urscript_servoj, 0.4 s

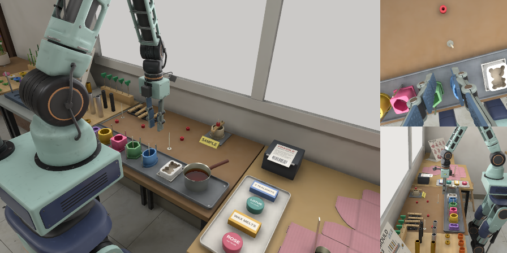R joints 8 27 18 126 -17 30 24, 407 55 131, -1 -1 -100, 0 -100 1, 31. Torso joints 421. Base. Camera -229 -519 634, 72 47 -52, 56 -83 3
servoj([0.1335, 0.4758, 0.3204, 2.1986, -0.3038, 0.5176, 0.4182])
rq_move(198)
set_torso([0.421])
set_base([0.000, 0.000, 0.0000])

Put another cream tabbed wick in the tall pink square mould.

servoj([0.1818, 0.5666, 0.2944, 2.0802, -0.3230, 0.5407, 0.3461])
set_base([0.000, 0.000, 0.0002])
